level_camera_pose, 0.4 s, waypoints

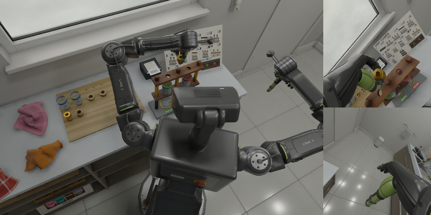R 604 807 628, -1 100 0, 93 1 37, 96, tips 15 -12 123, 21 106 124, 4 106 125, -13 107 122, -28 104 102. L 115 744 750, -1 100 0, 18 0 -98, 31, tips 15 -21 124, 24 -67 126, 6 -67 125, -10 -43 56, -22 -42 51. Base. Camera 1941, 2 85 52, 100 -3 0
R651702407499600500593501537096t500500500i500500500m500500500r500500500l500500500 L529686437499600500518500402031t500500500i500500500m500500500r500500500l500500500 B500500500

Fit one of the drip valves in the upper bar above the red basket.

L542691440499600501511501401016t501485497i499509498m500508497
